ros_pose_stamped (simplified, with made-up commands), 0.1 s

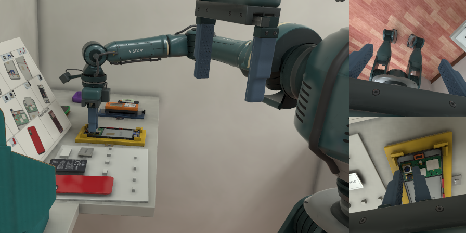R 362 -600 42, 0 0 -100, -41 -91 0, 18. L 352 8 322, 0 0 -100, 0 -100 0, 110. Camera 626 395 421, -44 -84 -31, -89 44 8
right_pose: {position: {x: 0.3616, y: -0.5998, z: 0.0418}, orientation: {x: -0.978, y: 0.211, z: -0.001, w: 0.000}}
right_gripper: {position: 0.0179}
left_pose: {position: {x: 0.3525, y: 0.0076, z: 0.3223}, orientation: {x: 1.000, y: 0.000, z: 0.000, w: 0.000}}
left_gripper: {position: 0.1100}

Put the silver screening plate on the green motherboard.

right_pose: {position: {x: 0.3632, y: -0.5965, z: 0.0445}, orientation: {x: -0.981, y: 0.196, z: -0.001, w: 0.000}}
left_pose: {position: {x: 0.3525, y: 0.0074, z: 0.3222}, orientation: {x: 1.000, y: 0.000, z: 0.000, w: 0.000}}
